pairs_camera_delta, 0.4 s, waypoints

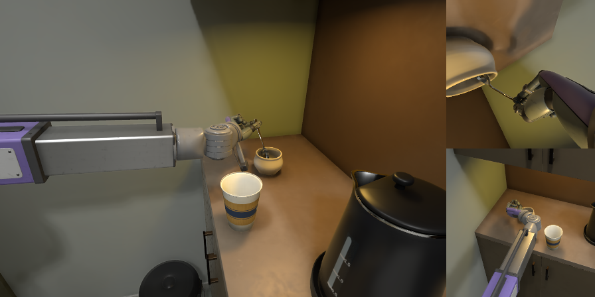R 103 -74 758, 81 -39 44, -46 4 89, 0, tips 14 40 122, 23 50 120, 6 52 123, -8 28 64, -17 31 56. Camera 422, -2 -89 -46

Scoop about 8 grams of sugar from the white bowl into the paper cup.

position x=+3 y=+25 z=+14 rotation rx=-8.8 ry=+2.5 rz=-4.6 grip=+1 thumb thumb_x=+1 thumb_y=+10 thumb_z=-4 index index_x=-1 index_y=-4 index_z=-2 middle middle_x=+0 middle_y=-4 middle_z=-2 ring ring_x=+0 ring_y=+0 ring_z=-1 little little_x=+1 little_y=+0 little_z=+1
